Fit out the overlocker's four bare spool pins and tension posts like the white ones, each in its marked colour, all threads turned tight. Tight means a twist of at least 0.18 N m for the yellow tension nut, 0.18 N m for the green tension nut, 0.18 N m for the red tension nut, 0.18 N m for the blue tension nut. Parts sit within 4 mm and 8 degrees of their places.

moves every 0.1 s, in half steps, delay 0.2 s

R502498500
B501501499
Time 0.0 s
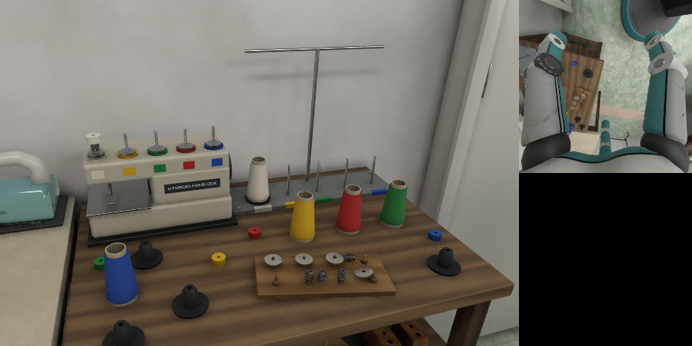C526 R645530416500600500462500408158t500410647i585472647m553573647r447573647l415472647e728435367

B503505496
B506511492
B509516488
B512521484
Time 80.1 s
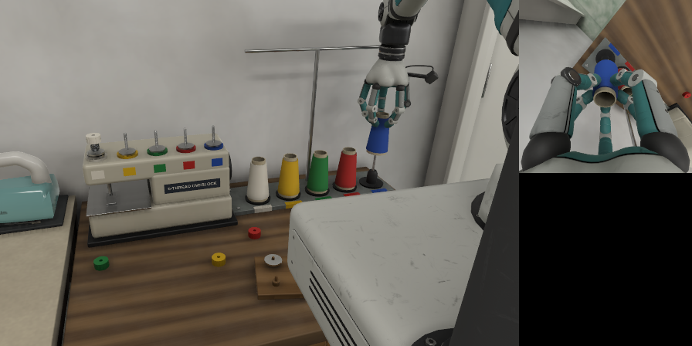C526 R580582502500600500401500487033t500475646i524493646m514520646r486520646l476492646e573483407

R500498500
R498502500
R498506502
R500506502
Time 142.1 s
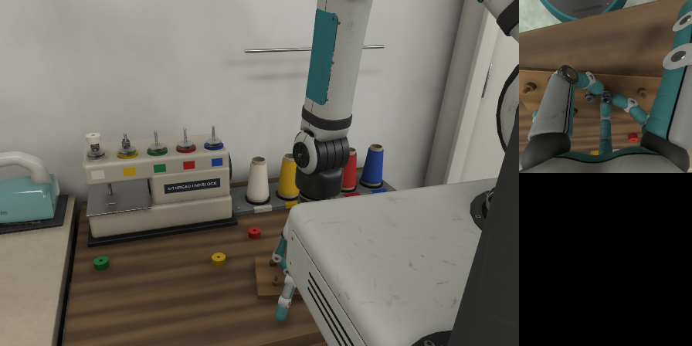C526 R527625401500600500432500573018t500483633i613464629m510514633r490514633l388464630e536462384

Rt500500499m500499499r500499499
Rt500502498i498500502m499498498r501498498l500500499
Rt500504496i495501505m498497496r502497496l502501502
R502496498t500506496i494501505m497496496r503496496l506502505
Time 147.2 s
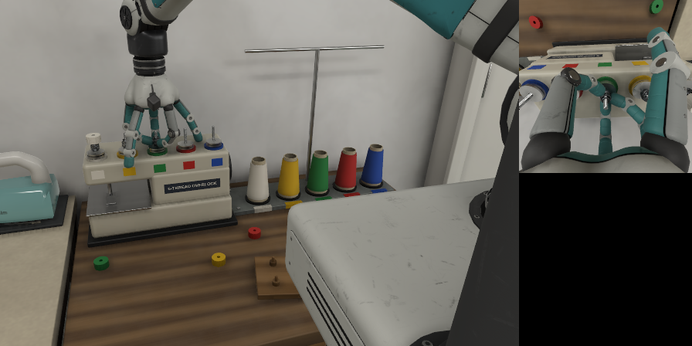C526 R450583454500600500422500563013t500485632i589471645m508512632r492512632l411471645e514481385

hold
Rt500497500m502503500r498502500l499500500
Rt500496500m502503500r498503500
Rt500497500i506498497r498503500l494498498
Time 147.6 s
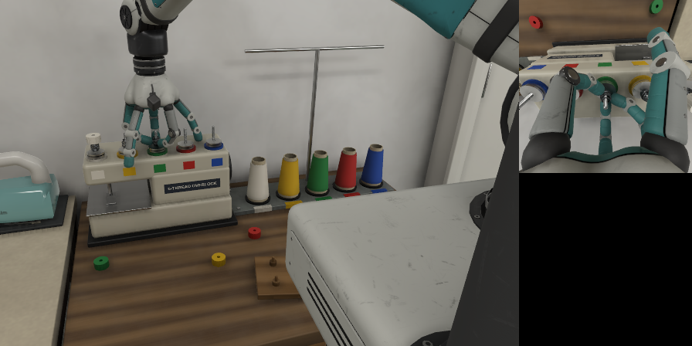C526 R450583454500600500422500563016t500484632i589471645m509513633r491513633l411471645e514481385

R502492498i513496493l486495492
R502466498i513496492m501501500r499501500l485495490
R505440492i513496491l487496491
R515438463502504500500i512496491l489497492
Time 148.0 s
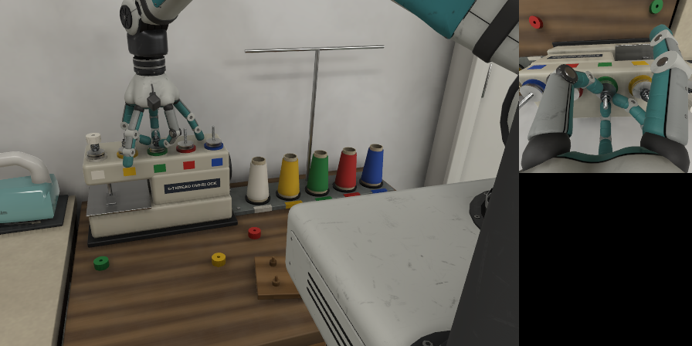C526 R450582454500600500422500563022t500480633i594470643m511516633r489516633l405469642e514481385

R529456430500510500500l492498494
R548486416500514500500i506498495
R568514422500514500500i503499497l498499498
R581534433500514500500
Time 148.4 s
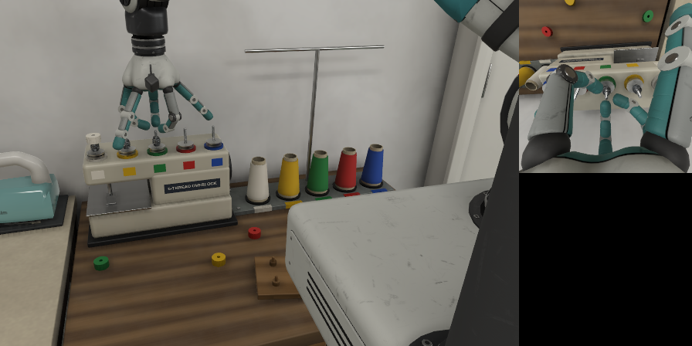C526 R452572447500600500424500565023t500480632i610465632m512516633r489516633l389464631e518469378

R588540444498514500500
R591542450498514500500l499499499
R593544454500514500500
R592544456500512498500
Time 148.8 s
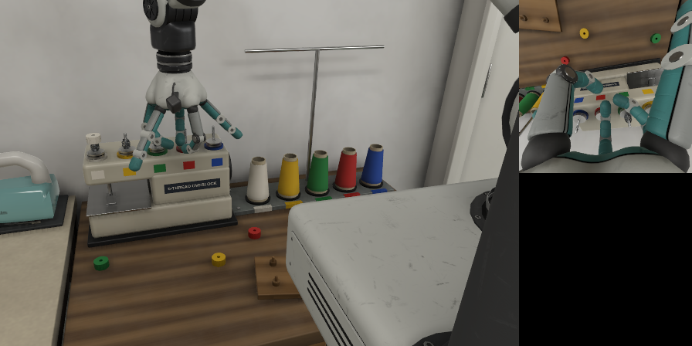C526 R468577432500600500432499573023t500480632i613464629m512516633r489516633l389464631e526457371

R594546459500512498500l499500499
R594546459500514500500
R594546459498514500500
R592544458498514500500
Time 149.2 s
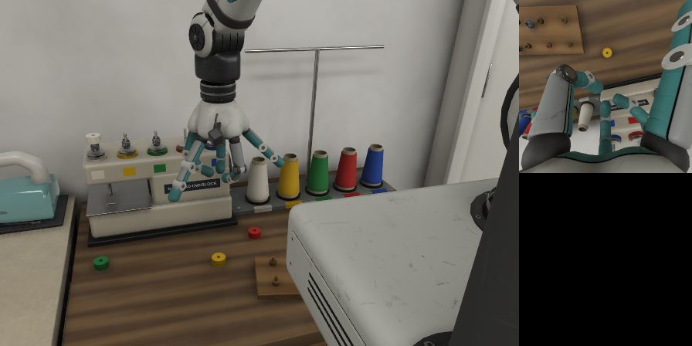C526 R488587423500600501439500579023t500480632i613464629m512516633r489516633l387463629e533451368

R592546458500514500500
R594546459500514500500
R594546459500514498500
R592548460500512498500
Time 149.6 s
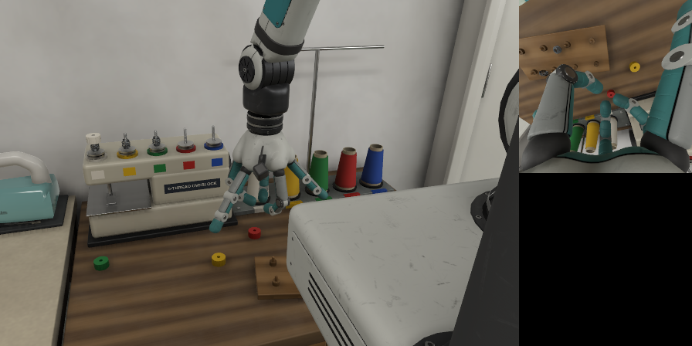C526 R507598415500600500448500585023t500480632i613464629m512516633r489516633l389464631e539449369

R586548462500512500500l498499498
R571542469500508500500
R550534477
R525518486l499500499
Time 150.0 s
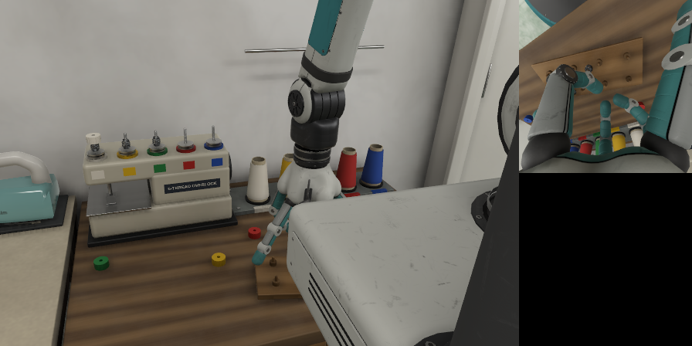C526 R526608406500600500456500590023t500480632i613464629m512516633r489516633l389464631e544451374

R511506495
hold
hold
hold
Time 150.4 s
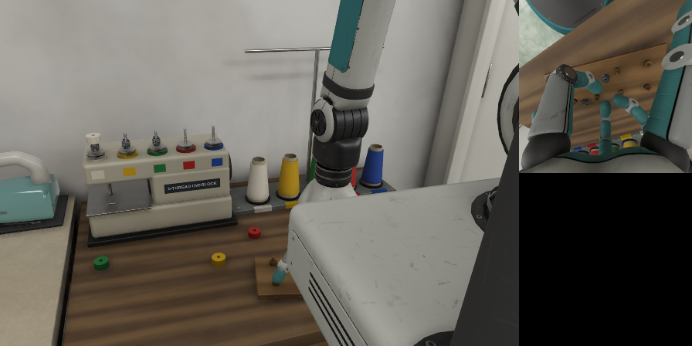C526 R533613403500600500457500590024t500480632i613464629m512516633r489516633l388464630e545453377

Rl498499498
hold
hold
Rl499500499
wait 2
R502528500
R502554500
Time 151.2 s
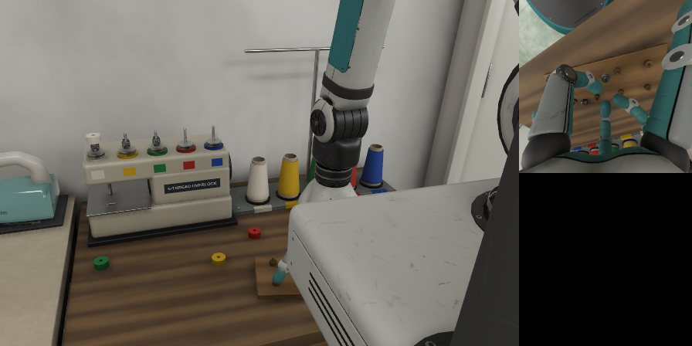C526 R533613403500600500457500590024t500480632i613464629m512516633r489516633l388464630e545453377

R502566500
R502558500t500502500m499498500r501498500
R502536498t500505500m497496500r503496500
R502512498m497496500r503496500
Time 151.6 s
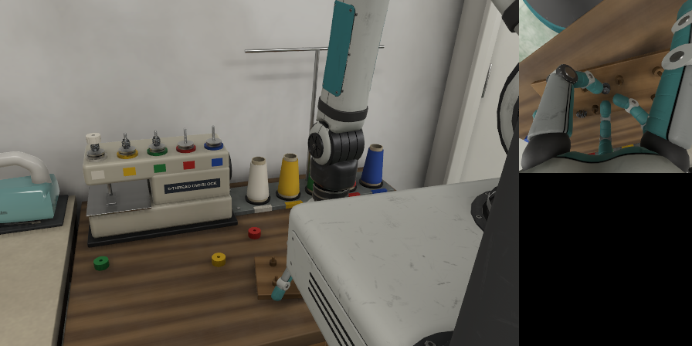C526 R533624404500600500457501590023t500480632i613464629m512516633r489516633l389464631e541460385

Rt500505500m497496500r503496500
Rt500505500m497496500r503496500
Rt500499500m500500499r503496500
Rt500501498i499500501m499498498r501499498l499500499
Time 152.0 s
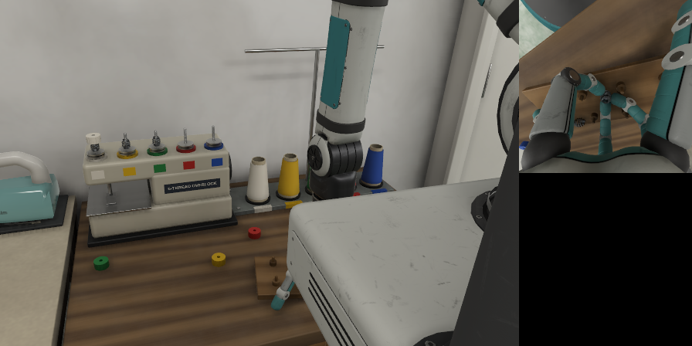C526 R533627404500600500457500590013t500486633i613464629m509513634r492512633l389464631e540464388

Rt500504496i496501504m498496496r502498496l501500501
R502496498i494502505r501498497l505501504
R502488498i494502505m498497498l506502505
R502472498i494502505l507502505
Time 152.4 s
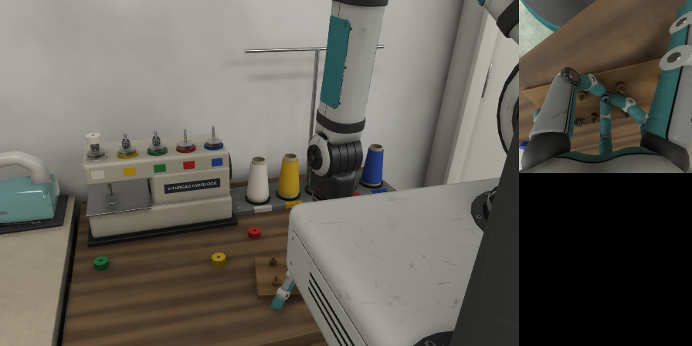C526 R533627404500600500457500590012t500485632i611464631m509512632r492511632l390464632e540464388

R498454502i494502505l506502505
R474438516i494502505l506502504
R451432530i494502504l506502504
R436432538
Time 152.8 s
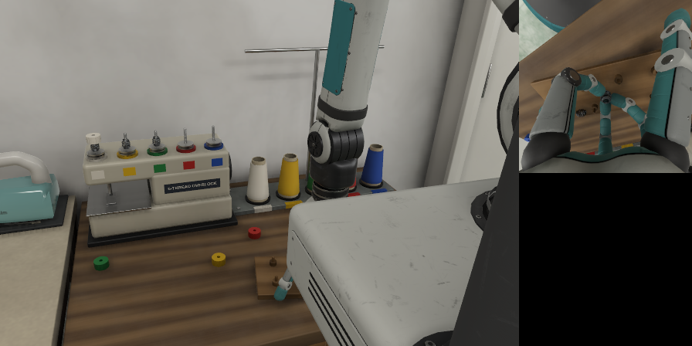C526 R532620404500600500457500590012t500486632i604466637m509512633r492511632l397466638e542460384

R430436542i497501502m498496498l505502503
R427440545i495501503l505502503
R427440545
R428440543
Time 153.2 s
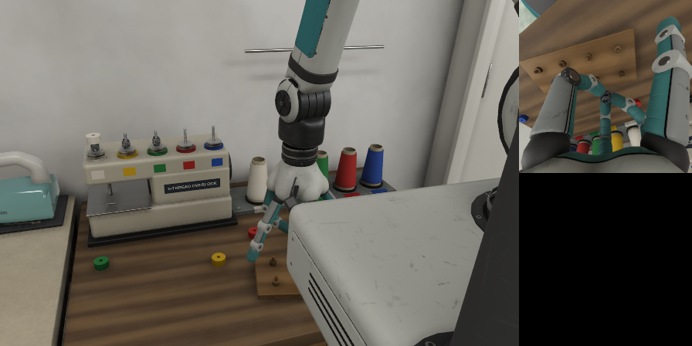C526 R518606413500600500457500590012t500486632i599468640m508512633r492511632l404469642e540452375

R428442543i498501501l503501501
R427442545
R427442545i498501501l502501501
R426442543i498501501l503501501
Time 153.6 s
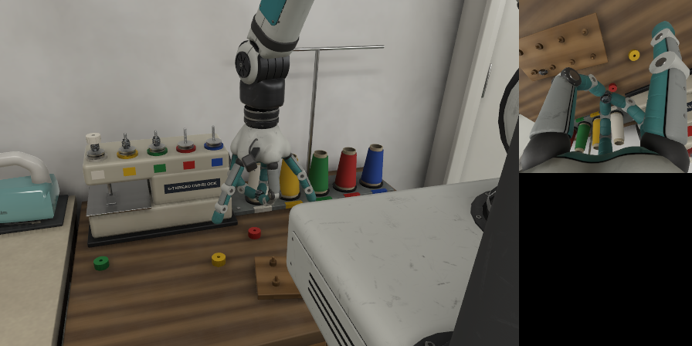C526 R502594422500600500457500590012t500486632i594469643m508512633r492511632l408470644e538451371

R428442543
R427444547
R429446552i498501501m499496497
R430448556
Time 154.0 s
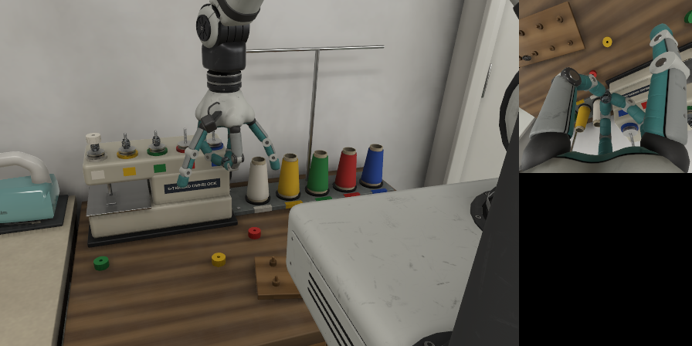C526 R485582432500600500457500590012t500486632i592470644m508512633r492511632l411471645e534453371

R434452560
R443464571
R457480578t500504497i498500500
R471498570t500505497
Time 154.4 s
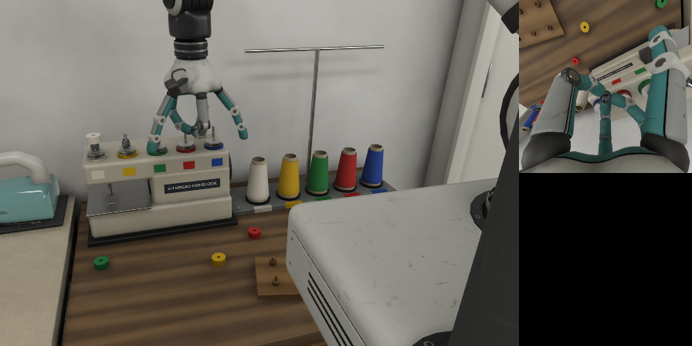C526 R470572445500600500457500590012t500486632i591471645m509512632r492511632l412471645e528459375

R483508551i499500500m498496497r502497498
R496506526t500505496
R501500506m498495497
hold
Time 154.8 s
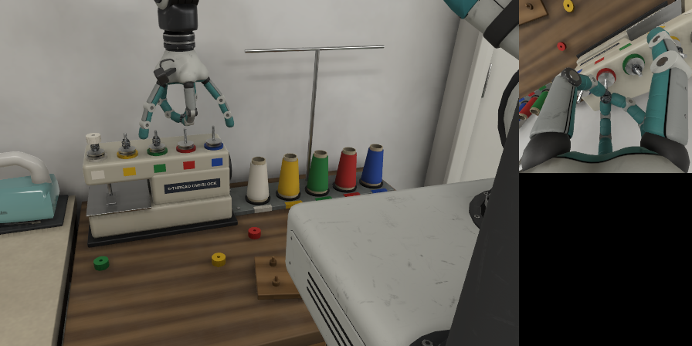C526 R464572458500600499457501590012t500486632i589471645m509512632r492511632l412471645e523470383

hold
R504506498
R504512498
R504512498
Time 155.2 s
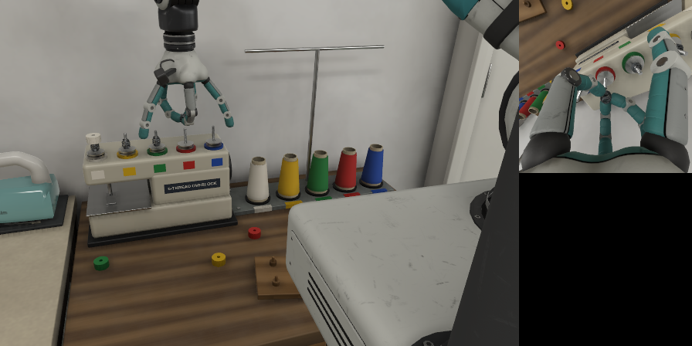C526 R464572458500600500457500590012t500486632i589471645m509512632r492511632l412471645e523471384

R502508498
R502506498
R502506498
hold
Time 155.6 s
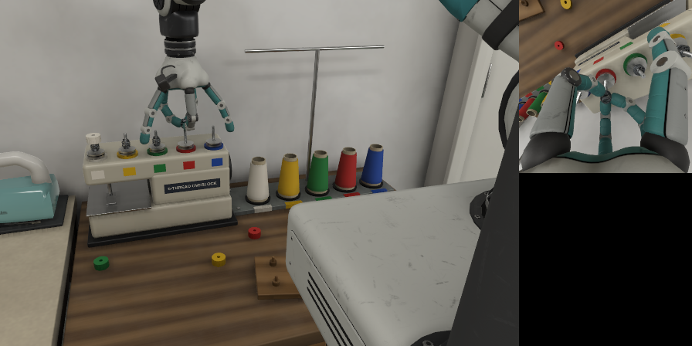C526 R464575458500600500457500590012t500486632i589471645m509512632r492511632l412471645e523472384

hold
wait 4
R504498496
hold
R502496498
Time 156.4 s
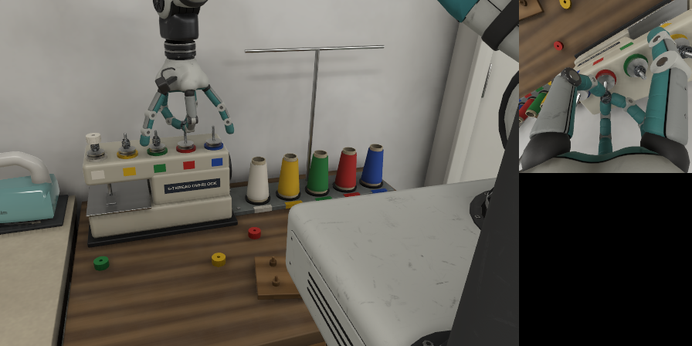C526 R464576458500600500457500590012t500486632i589471645m509512632r492511632l412471645e522472385

hold
R502500498
R504514498
R504528498
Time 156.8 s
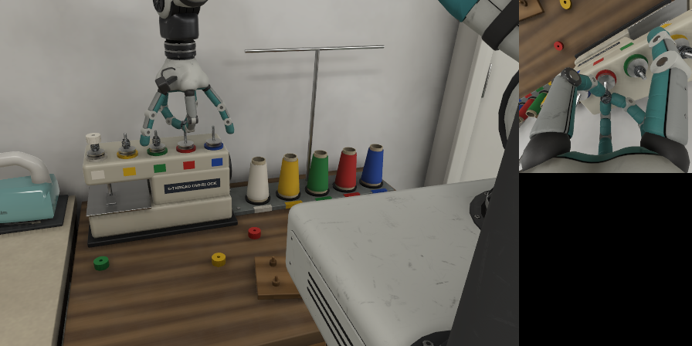C526 R464576458500600500457500590012t500486632i589471645m509512632r492511632l412471645e523472384

R502532498
R502526498t500504498m498496498r502498499
R502512498t500501499m499499499r501499499
Rt500499500m500501500r500500499
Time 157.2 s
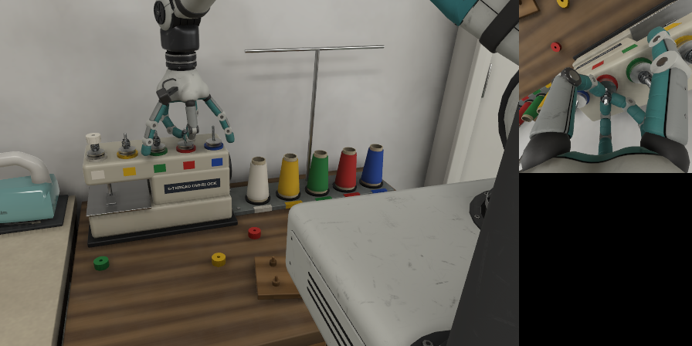C526 R464581458500600500457500590012t500486632i589471645m509512632r492511632l412471645e522474386

Rr499500500
Rt500499500m501501500r499501500
Rr499501500
Rt500497500i502500499m502502500r498503500l498499499
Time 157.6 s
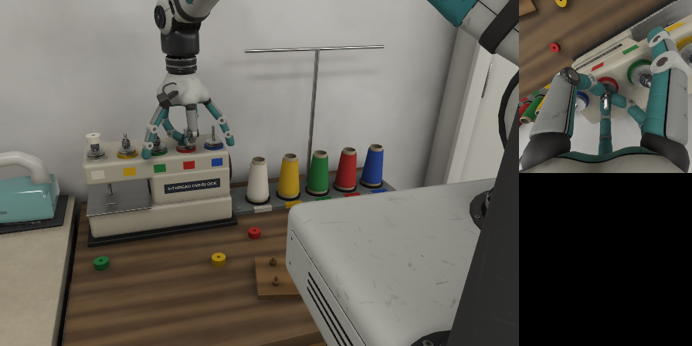C526 R464583458500600500457500590014t500485632i589471645m509513633r492512632l412471645e521475386

Rt500496499m503503499
Rt500497500i505498497m502502500r498503500l494498497
R502492498i511496493l488496493
R502468498i513496492l487496492
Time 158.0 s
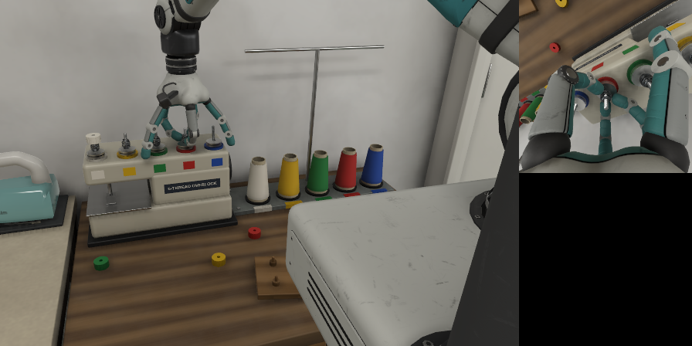C526 R464583458500600500457500590021t500481632i591471644m511515632r490514632l410471644e521475386

R505442492i519494487l481494487
R514438463500496500500i511496492m499499500l489496492
R526452434500492500500i507497494l492497493
R547484422500488500500i503499497l498499497
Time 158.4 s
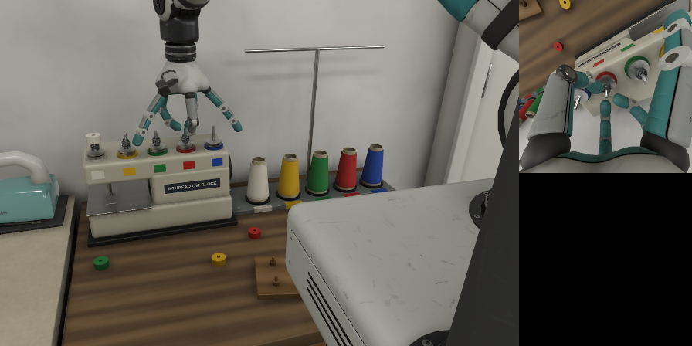C526 R465575457500600500457500590023t500481632i608465634m512516633r489516632l392465634e523472384

R567514426500488500500l498499498
R584534440500488500500l495499496
R591540452498488500500l498499498
R594542463498488500500l496499496
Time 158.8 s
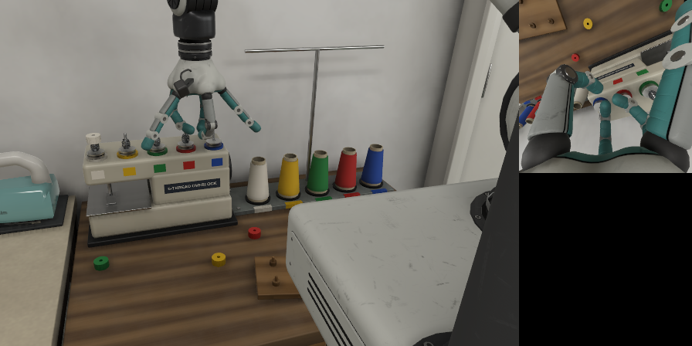C526 R476574442500600501450499586022t500481632i612464630m511515633r489516632l392465633e529458375

R594544467500490500500
R595546469500490498500
R595546469500488498500
R595546471500488500500
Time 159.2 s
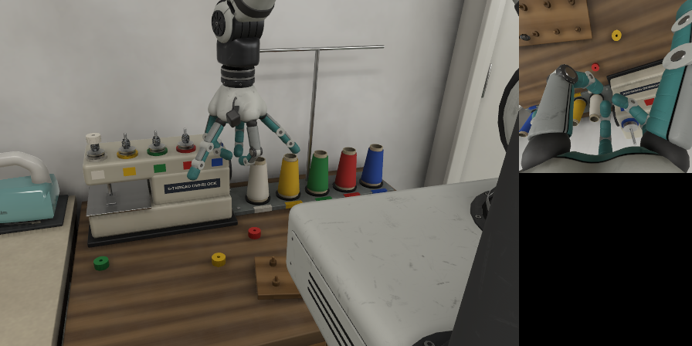C526 R495583434499600500443499582022t500481632i612463629m511515633r489516632l388464630e537452372

R595546471500488500500
R595546471500488500500
R595546471500488500500
R595546471500490498500
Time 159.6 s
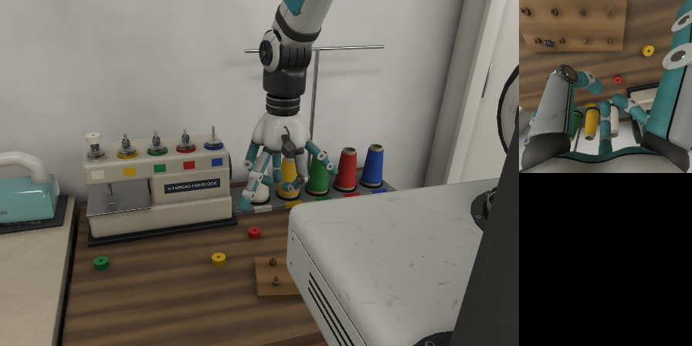C526 R515594428500600500435500576022t500481632i612463629m511515633r489516632l387463629e543450373

R595548471500490498500
R593548473500488500500
R589548472500490500500
R572542477500494498500
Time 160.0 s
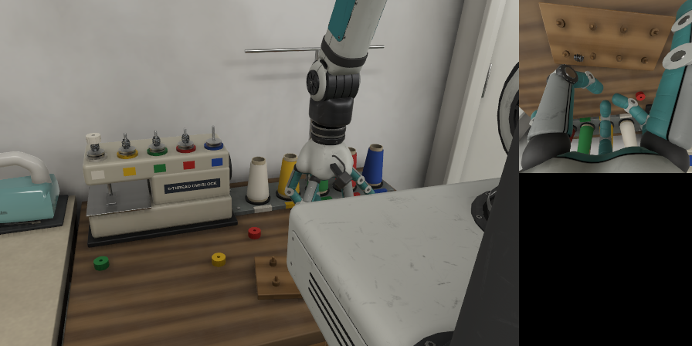C526 R535604422500600500429500571022t500481632i612463629m511515633r489516632l387463629e550451377

R550532485
R525518492
hold
R502498498
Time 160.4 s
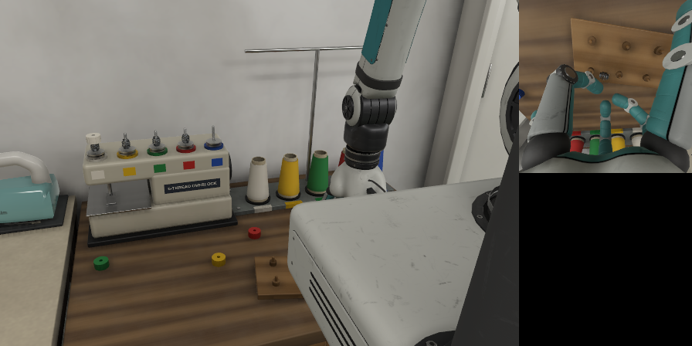C526 R548613418500600500427500568022t500481632i612463629m511515633r489516632l387463629e556454383

hold
Rt500500501m501501500r500500501
Rt500492507i497501503m505507507r495507507l504501504
Rt500474515i488504509m518525516r482524516l512504510
Rt500452517i479507515m532544516r468544516l521507515
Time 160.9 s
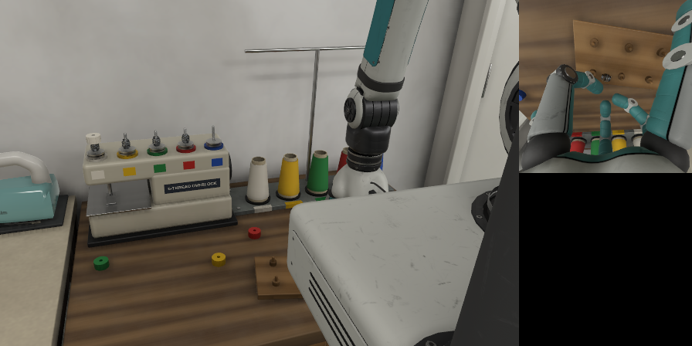C526 R549613418500600500427500568022t500481633i612463629m511515633r489516633l387463629e556455383

Rt500447509i477508514m532544509r468544509l519506513
Rt500458500m525535499r475535499l517505509
Rt500475495m514520495r486519495
Rt500489497l506502502
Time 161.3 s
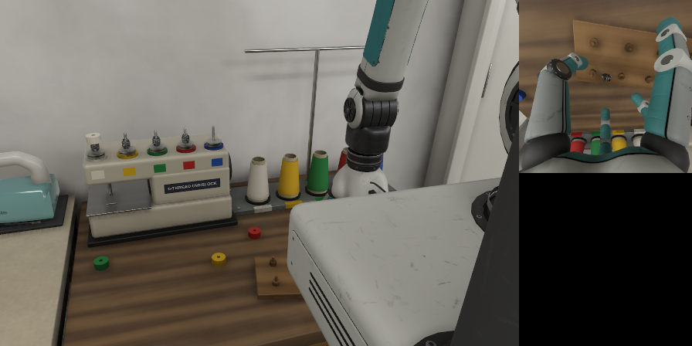C526 R549613418500600500427500568114t500436651i595469642m539553651r461553651l404469642e556455383

Rm503504498r497504498
Rt500500501
Rt500504500i497501500m499498500r501499500l502501500
Rt500511499i494502500m497495500r503496500l505502500
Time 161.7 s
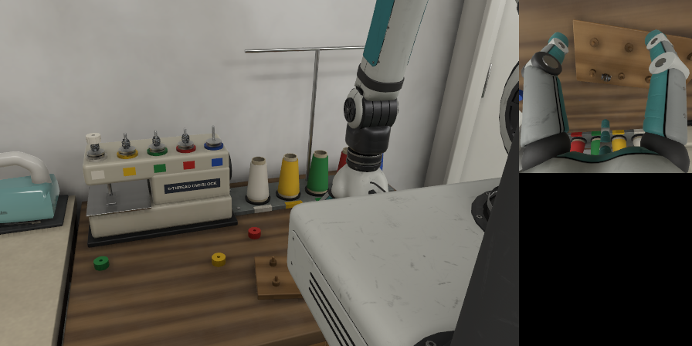C526 R549613418500600500427500568158t500412647i586472646m552572647r448572647l415472647e556455383

R502496500t500510499i492502500m495493500r505493500l508503500
Rt500508499i491503500m494492500r506492500l509503500
R500496498500502500500t500506500i490503500m494492500r506491500l510503500
R500496498t500505500i490503500m494491500r506491500l510503500
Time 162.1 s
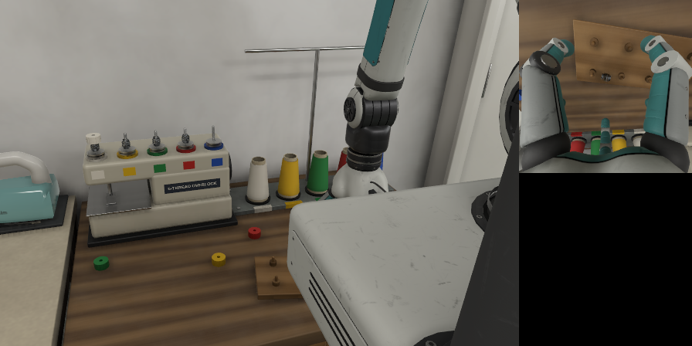C526 R549613418500600500427500568145t500422647i579475647m548566647r452567647l421475647e556455383

R502494498t500504500i489503500m494491500r507491500l510503500
R502496498500502502500t500504500i489503500m493491500r507491500l510503500
R502496498t500505500i489504500m493491500r507491500l511504500
R502496498500502500500t500507500i489504500m493491500r507491500l511504500
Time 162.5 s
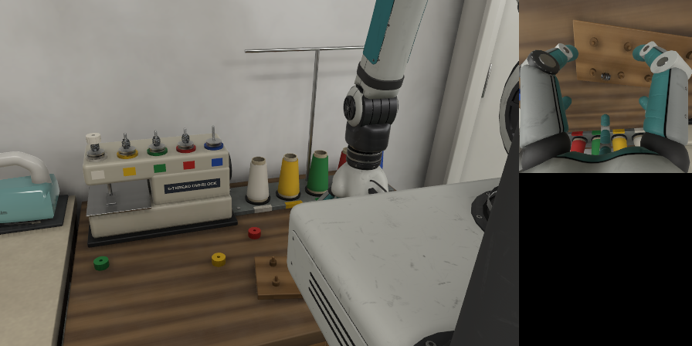C526 R549612418500600500427500569124t500429647i566478647m541556647r459556647l433478647e556454383

Rt500508500i489504500m493491500r507491500l511504500
R500496498500502500500t500508500i489504500m493491500r507491500l511503500
Rt500508500i489504500m493490500r507490500l511503500
R502496498500502500500t500508500i489504500m493490500r507490500l511503500
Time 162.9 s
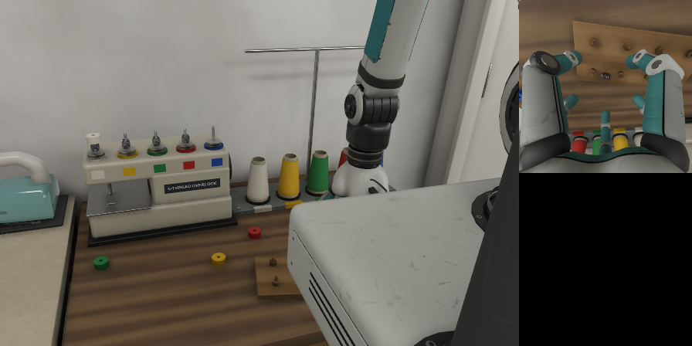C526 R549612418500600500428500570101t500437647i554483647m533545647r467545647l446483647e556454382

R502496498500502500500t500509500i489503500m493490500r507490500l511504500
R502494498500504500500t500510500i488503500m493490500r507490500l511504500
Rt500511500i488503500m493490500r507490500l512504500
R502496498t500511500i489504500m493490500r507490500l512504500
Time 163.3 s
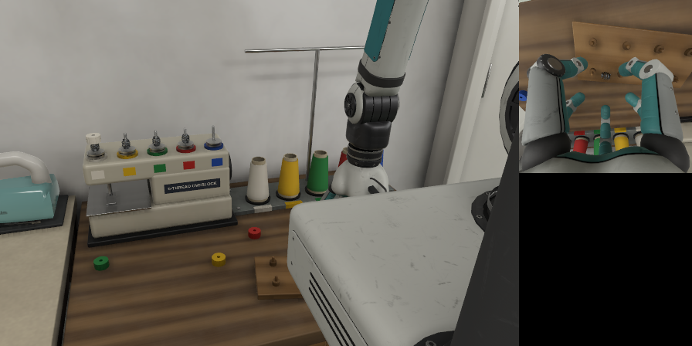C526 R548611418500600500429500571075t500447647i541487647m525534647r475534647l459486647e556453382

R502496500500502500500t500511500i489504500m493490500r507490500l512504500
R502496500t500511500i495502500m496495500r504495500l506502500
R502496498502502500500t500511500i495502500m497495500r503495500l506502500
R502494498t500511500i496501500
